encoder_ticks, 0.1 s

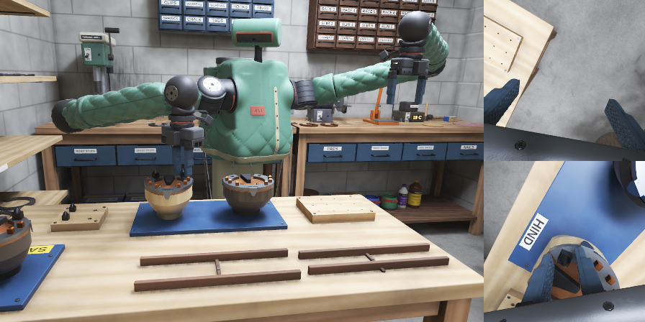R joints 47 80 -37 120 -92 102 -84, 597 -508 947, -1 0 -100, 86 51 -1, 28. L joints 111 42 -92 104 -72 98 -117, 734 147 1141, 0 0 -100, 0 100 0, 110. Torso joints 570. Base. Camera 1479 -758 1198, -87 42 -24, 43 90 2
2578,2954,1622,3416,1006,3208,1093,28,3314,2521,1002,3229,1230,3161,719,110,570,0,0,2048

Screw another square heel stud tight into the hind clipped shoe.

2577,2953,1623,3417,1005,3209,781,28,3314,2521,1002,3229,1230,3161,719,110,570,0,0,2048
